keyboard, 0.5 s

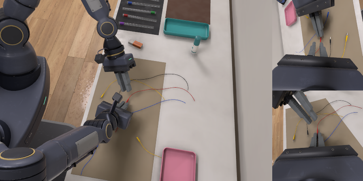R -5 861 495, 33 59 74, 91 0 -41, 4. L 1 825 547, 30 77 -56, -76 55 34, 14. Camera 885, 4 84 55, 100 -4 0

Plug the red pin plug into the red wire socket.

R> d1 f7 w2 z10 L> d19 r6 w12 i6 j13
